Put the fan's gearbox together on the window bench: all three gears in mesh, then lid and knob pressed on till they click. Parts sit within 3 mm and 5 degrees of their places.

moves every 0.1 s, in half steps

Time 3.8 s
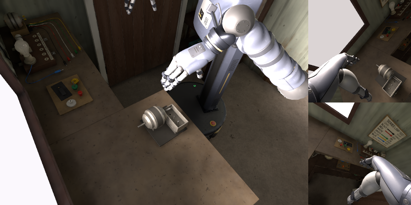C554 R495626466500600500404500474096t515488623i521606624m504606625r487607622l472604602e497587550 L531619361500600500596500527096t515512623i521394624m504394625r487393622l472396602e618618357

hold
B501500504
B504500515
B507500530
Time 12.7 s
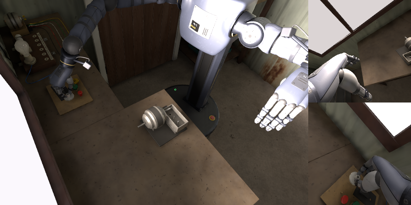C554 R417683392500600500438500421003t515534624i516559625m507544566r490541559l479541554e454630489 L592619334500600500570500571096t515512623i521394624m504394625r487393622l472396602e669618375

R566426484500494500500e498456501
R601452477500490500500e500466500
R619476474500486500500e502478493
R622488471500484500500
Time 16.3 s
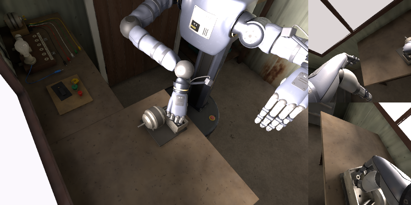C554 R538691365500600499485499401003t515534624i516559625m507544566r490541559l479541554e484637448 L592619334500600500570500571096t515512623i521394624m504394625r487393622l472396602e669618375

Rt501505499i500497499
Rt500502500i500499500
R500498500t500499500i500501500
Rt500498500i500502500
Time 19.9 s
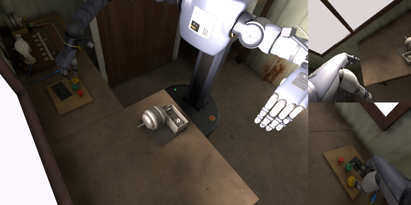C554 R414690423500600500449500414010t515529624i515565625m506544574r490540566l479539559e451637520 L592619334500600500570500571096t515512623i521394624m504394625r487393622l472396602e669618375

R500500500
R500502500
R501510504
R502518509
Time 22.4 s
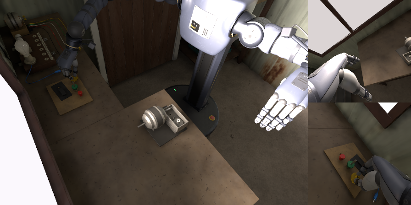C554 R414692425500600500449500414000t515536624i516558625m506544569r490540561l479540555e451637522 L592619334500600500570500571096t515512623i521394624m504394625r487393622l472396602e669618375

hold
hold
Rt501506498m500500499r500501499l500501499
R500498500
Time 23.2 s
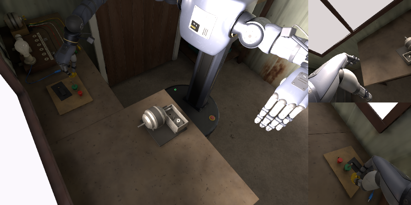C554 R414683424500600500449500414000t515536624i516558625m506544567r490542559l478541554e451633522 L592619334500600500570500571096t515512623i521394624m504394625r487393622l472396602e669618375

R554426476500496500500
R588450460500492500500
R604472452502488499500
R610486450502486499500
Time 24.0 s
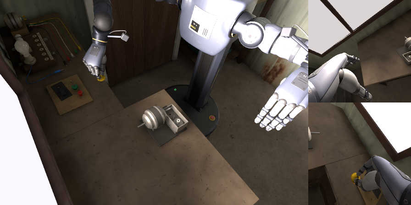C554 R456670406499600500465500406000t515536624i516558625m506544567r490542559l478541554e450628508 L592619334500600500570500571096t515512623i521394624m504394625r487393622l472396602e669618375

R612500449500480497500
R610500450500480497500
R610500450500482500500
R612500451500482500500
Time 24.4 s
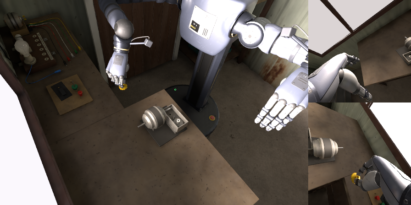C554 R481670395500600500479500402000t515536624i516558625m506544567r490542559l478541554e453628492 L592619334500600500570500571096t515512623i521394624m504394625r487393622l472396602e669618375

R612500451499482498500
R610500450499484498500
R610500450500486500500
R612500449500486500500
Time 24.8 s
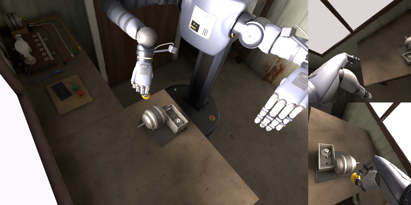C554 R506670384500600500491501400000t515536624i516558625m506544567r490542559l478541554e460627474 L592619334500600500570500571096t515512623i521394624m504394625r487393622l472396602e669618375

R612504449498488501500
R607510452497490500500
R592524459
R571538468
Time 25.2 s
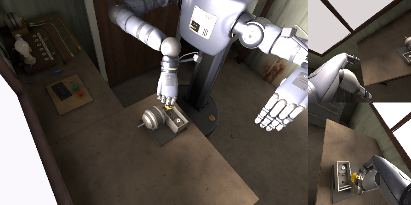C554 R530673373500600500499500400000t515536624i516558625m506544567r490542559l478541554e473628456 L592619334500600500570500571096t515512623i521394624m504394625r487393622l472396602e669618375

R538542483500500500500
R512538496
R501522502
R498506501
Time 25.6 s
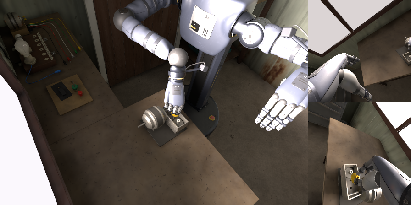C554 R535681371500600500499500400000t515536624i516558625m506544567r490542559l478541554e477632453 L592619334500600500570500571096t515512623i521394624m504394625r487393622l472396602e669618375

hold
hold
R498508501498500501500
R498516504497500500500
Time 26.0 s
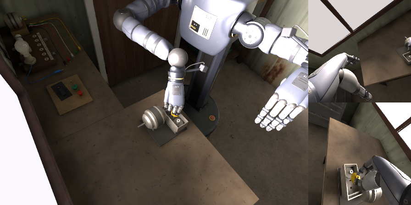C554 R535681371500600500499500400000t515536624i516558625m506544567r490542559l478541554e477632453 L592619334500600500570500571096t515512623i521394624m504394625r487393622l472396602e669618375

R498520504497500500500
R498522501
R500522500
R500520500
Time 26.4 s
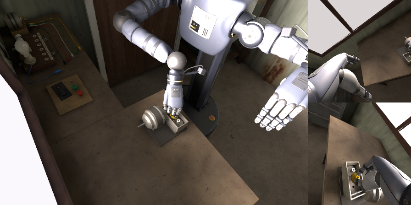C554 R534686372500600498499498400000t515536624i516558625m506544567r490542559l478541554e476635454 L592619334500600500570500571096t515512623i521394624m504394625r487393622l472396602e669618375

R500518500
R500516500
hold
R500502500
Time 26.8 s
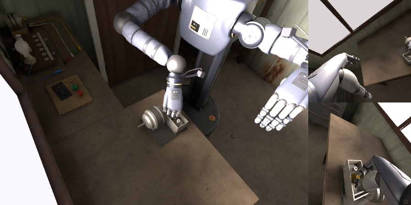C554 R534690371500600498499498400000t515536624i516558625m506544567r490542559l478541554e477637454 L592619334500600500570500571096t515512623i521394624m504394625r487393622l472396602e669618375

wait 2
Rt500503499i500497499
R500498500t500499500i500499500
R500496500t500499500i500502500
Rt500498500i500503500
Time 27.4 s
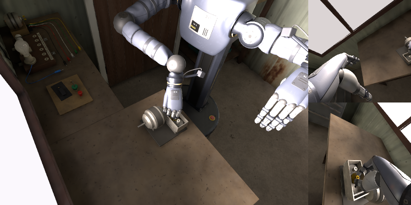C554 R534689371500600498499498400002t515534624i516559625m506544567r490542559l478541554e477637454 L592619334500600500570500571096t515512623i521394624m504394625r487393622l472396602e669618375

R501496502t500497500i499504500
R501490502t500495500i499505500m500500502r500499502l500500501
R498476501i499503500r500498503l500500502
R494460502i500502500m500500502r500499505l500500503
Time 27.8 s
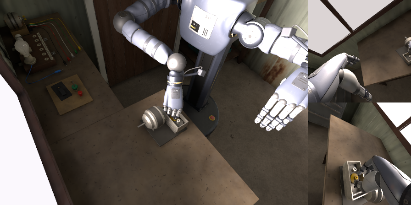C554 R534687372500600498499498400009t515530624i515564625m506544568r490541561l478541555e476635454 L592619334500600500570500571096t515512623i521394624m504394625r487393622l472396602e669618375

R478446507i500501500m500500502r500500504l500500502
R454438516500502500500t500501500m500499506r500500504l501498504
R421452528500506500500t500505499i500495499m500499504r500500501l501498502
R395472538500510500500t500502500i500498500m500500504r500500501l500499502
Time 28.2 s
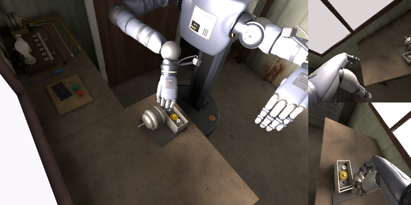C554 R524675375499600498497498400008t515531624i515564625m506543573r490540566l479539559e470628460 L592619334500600500570500571096t515512623i521394624m504394625r487393622l472396602e669618375

R385488541502514499500t500503499i500497499m500500501
R385496541503516500500t500498500i500502500l500500501
R387498540503516500500t500503499i500497499m500500499r500500499l501500500
R387500540500518500500t500504499i500496499m500500497r500500497l501500498
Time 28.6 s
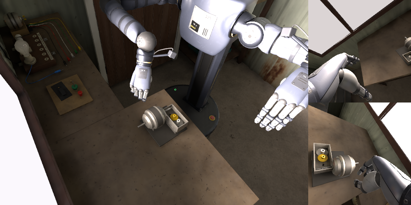C554 R499673384500600499485499401005t515532624i516562625m507543574r490540566l479539559e459627477 L592619334500600500570500571096t515512623i521394624m504394625r487393622l472396602e669618375

R385500541500520500500
R385500541500520500500i500498500m500500497r500500497l500500497
R384500539500520500500m500500497r500500497
R385500538503520500500m500500497r500500497l500500498
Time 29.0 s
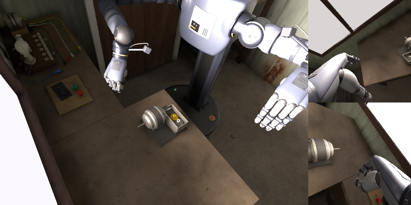C554 R473673392500600499470499405000t515536623i516558624m507543570r490540562l479539556e453628493 L592619334500600500570500571096t515512623i521394624m504394625r487393622l472396602e669618375

R387498540503520500500t500495502i499504502m500500502r500501503l500500502
R387498540500520500500m500500502l500499503
R385500541500518500500
R385502541500516500500m500500502r500500502l500500502
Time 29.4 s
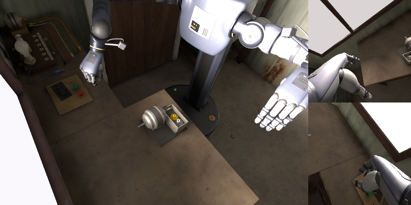C554 R447673401500600500456500410006t515532624i515562626m507543571r490541565l479538558e451628504 L592619334500600500570500571096t515512623i521394624m504394625r487393622l472396602e669618375

R384504539500514500500i500501499
R388508539501510502500m499500502
R401518536501506502500m499500502
R421528528
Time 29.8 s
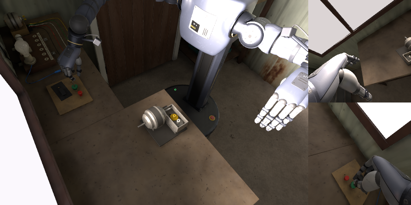C554 R423675409500600500449500414007t515532625i515562625m506543573r490541566l479539559e450630509 L592619334500600500570500571096t515512623i521394624m504394625r487393622l472396602e669618375

R454536516m500500501
R485536504
R500522500
hold
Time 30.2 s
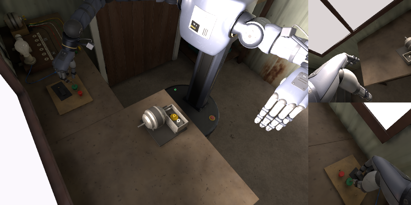C554 R417682411500600500449500414007t515531625i515562625m506543574r490541566l479539559e450633509 L592619334500600500570500571096t515512623i521394624m504394625r487393622l472396602e669618375

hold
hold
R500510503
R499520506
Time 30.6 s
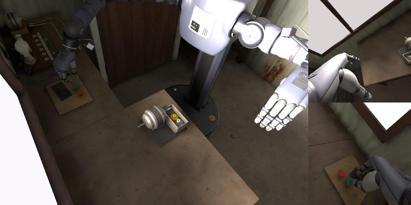C554 R417683411500600500449500414007t515531625i515563625m506543574r490541566l479539559e450633510 L592619334500600500570500571096t515512623i521394624m504394625r487393622l472396602e669618375

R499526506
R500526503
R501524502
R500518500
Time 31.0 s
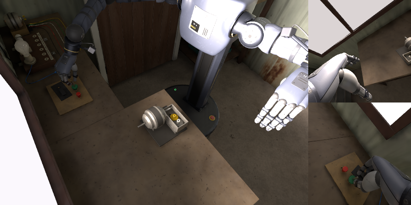C554 R417689412500600500449500414007t515531625i515563625m506543574r490541566l479539559e450635510 L592619334500600500570500571096t515512623i521394624m504394625r487393622l472396602e669618375

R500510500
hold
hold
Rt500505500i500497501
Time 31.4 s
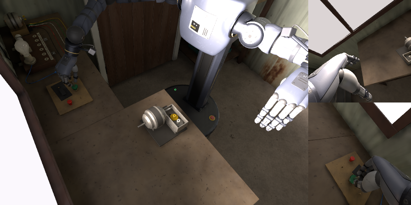C554 R417690412500600500449500414007t515532625i515562625m506543574r490541566l479539559e451636510 L592619334500600500570500571096t515512623i521394624m504394625r487393622l472396602e669618375

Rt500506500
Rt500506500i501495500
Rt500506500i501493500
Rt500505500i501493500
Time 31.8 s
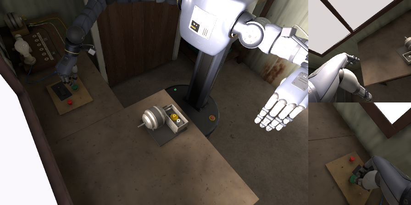C554 R417690412500600500449500414000t515538625i516557627m506543574r490541566l479539559e451636510 L592619334500600500570500571096t515512623i521394624m504394625r487393622l472396602e669618375

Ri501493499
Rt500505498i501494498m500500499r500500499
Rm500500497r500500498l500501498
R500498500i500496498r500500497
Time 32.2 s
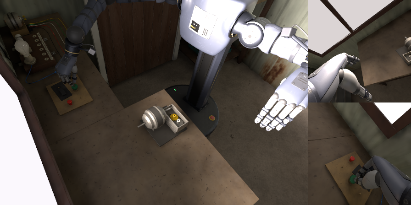C554 R417690412500600500449500414000t515539625i516555626m506544572r491541564l478539558e451636510 L592619334500600500570500571096t515512623i521394624m504394625r487393622l472396602e669618375

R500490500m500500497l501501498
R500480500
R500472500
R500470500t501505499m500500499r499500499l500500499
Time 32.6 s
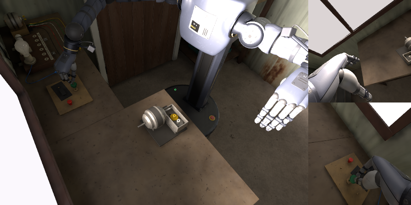C554 R417685412500600500449500414000t515539625i516556626m506544570r491541563l479540557e450634510 L592619334500600500570500571096t515512623i521394624m504394625r487393622l472396602e669618375

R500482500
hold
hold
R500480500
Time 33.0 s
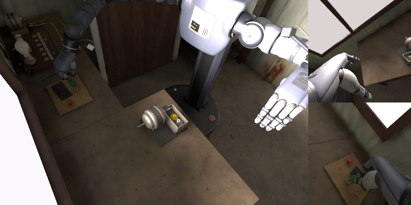C554 R417684412500600500449500414000t515539625i516556626m506544570r490541562l479540556e450633510 L592619334500600500570500571096t515512623i521394624m504394625r487393622l472396602e669618375

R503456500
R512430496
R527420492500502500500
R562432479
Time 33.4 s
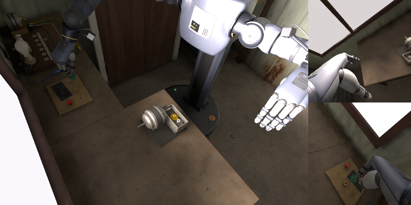C554 R421668411500600500448500414000t515539625i516556626m506544570r490541562l479540556e450628510 L592619334500600500570500571096t515512623i521394624m504394625r487393622l472396602e669618375

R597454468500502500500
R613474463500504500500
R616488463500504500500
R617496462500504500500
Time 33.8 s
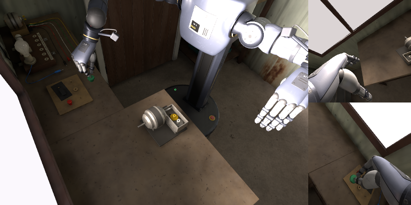C554 R446663403499600500446499416000t515539625i516556626m506544570r490541562l479540556e451625505 L592619334500600500570500571096t515512623i521394624m504394625r487393622l472396602e669618375

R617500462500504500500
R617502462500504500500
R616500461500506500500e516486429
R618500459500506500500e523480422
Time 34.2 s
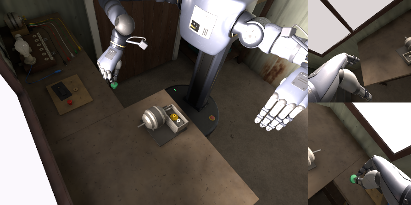C554 R472663395499600499443499418000t515539625i516556626m506544570r490541562l479540556e453622492 L592619334500600500570500571096t515512623i521394624m504394625r487393622l472396602e669618375

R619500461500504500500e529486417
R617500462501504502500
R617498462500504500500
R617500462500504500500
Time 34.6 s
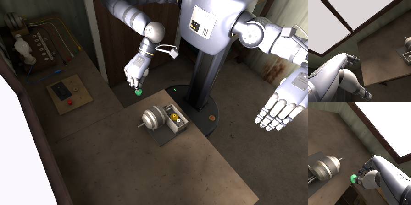C554 R499664386498600499440498420000t515539625i516556626m506544570r490541562l479540556e462620472 L592619334500600500570500571096t515512623i521394624m504394625r487393622l472396602e669618375

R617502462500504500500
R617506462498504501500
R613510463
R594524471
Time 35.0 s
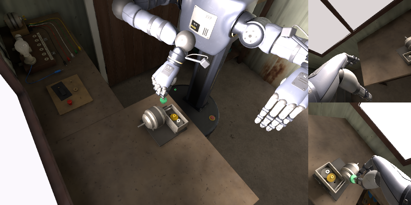C554 R524665378497600499438497421000t515539625i516556626m506544570r490541562l479540556e477618453 L592619334500600500570500571096t515512623i521394624m504394625r487393622l472396602e669618375

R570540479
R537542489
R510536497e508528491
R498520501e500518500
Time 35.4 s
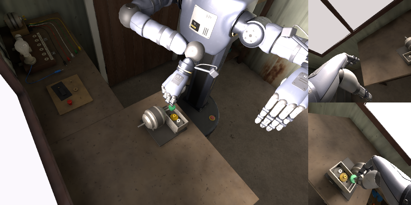C554 R531674376497600499438498421000t515539625i516556626m506544570r490541562l479540556e484623447 L592619334500600500570500571096t515512623i521394624m504394625r487393622l472396602e669618375

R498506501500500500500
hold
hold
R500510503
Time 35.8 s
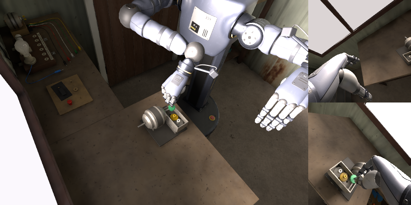C554 R531674376497600499438497421000t515539625i516556626m506544570r490541562l479540556e484623447 L592619334500600500570500571096t515512623i521394624m504394625r487393622l472396602e669617376

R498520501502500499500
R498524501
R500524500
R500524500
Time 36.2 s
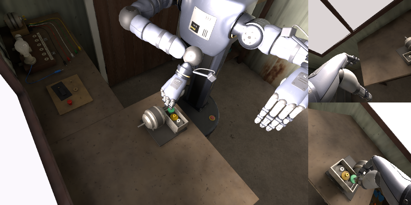C554 R531680376498600500438498421000t515539625i516556626m506544570r490541562l479540556e484626447 L592619334500600500570500571096t515512623i521394624m504394625r487393622l472396602e669617376

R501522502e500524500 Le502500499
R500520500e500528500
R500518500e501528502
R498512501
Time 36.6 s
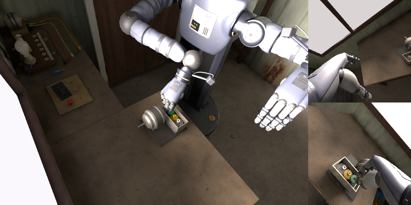C554 R531684376498600500438499421000t515539625i516556626m506544570r490541562l479540556e484631447 L592619334500600500570500571096t515512623i521394624m504394625r487393622l472396602e670618375

hold
hold
R501500502
Rt501504499i500497499
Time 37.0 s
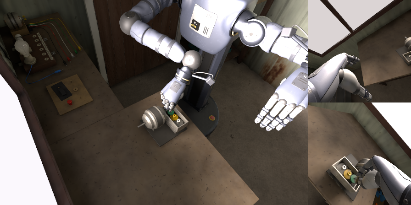C554 R531684376498600500438498421000t515539625i516556626m506544570r490541562l479540556e484632447 L592619334500600500570500571096t515512623i521394624m504394625r487393622l472396602e669618375

R500498500t500501500i500499500
Rt500499500i500501500
R500498500t500498500i500502500
R500496500t500497500i500503500
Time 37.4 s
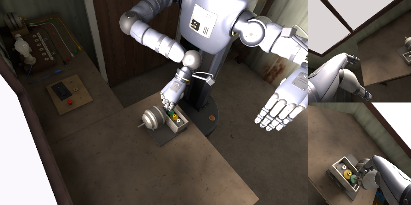C554 R531684376498600500438498421000t515537625i516558626m506544570r490541562l479540556e484632447 L592619334500600500570500571096t515512623i521394624m504394625r487393622l472396602e669618375

R500494500t500495500i499504500
R500490500t500494500i499505500m500500502r500500502l500500501
R500476500l500500502
R495460504m500500502r500500502l500499502
